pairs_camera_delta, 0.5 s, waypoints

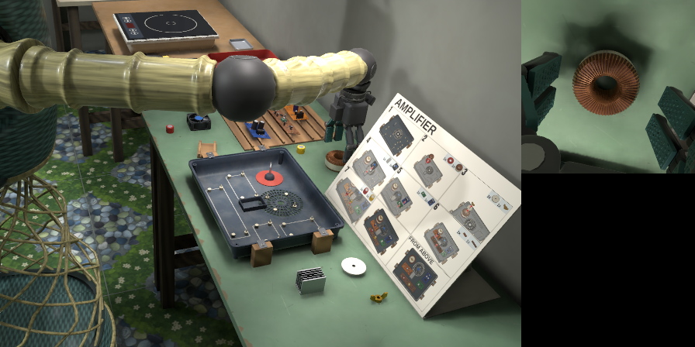R 215 -67 1509, -8 82 56, 37 55 -75, 92. Base. Camera 822, 8 -83 -55

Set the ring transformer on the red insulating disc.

position x=-5 y=+28 z=+19 | base forward=+0 left=+0 turn_left=+0.0
